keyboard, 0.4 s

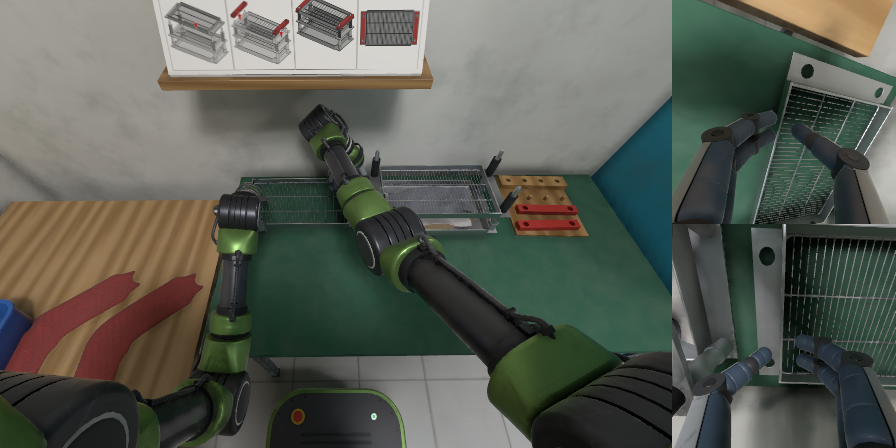R 31 668 601, 0 100 0, -99 0 -14, 26, tips 0 -22 145, 12 21 147, -12 21 147. L -212 671 481, -5 97 26, -17 -26 95, 16, tips 0 17 145, 12 -16 147, -12 -16 147. Base. Head 0 55. Camera 1509, 0 82 57, 100 0 0

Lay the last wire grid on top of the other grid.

R> d2 f2 x8 thumb 0 3 0 index 0 -2 0 middle 0 -2 0 L> a1 f2
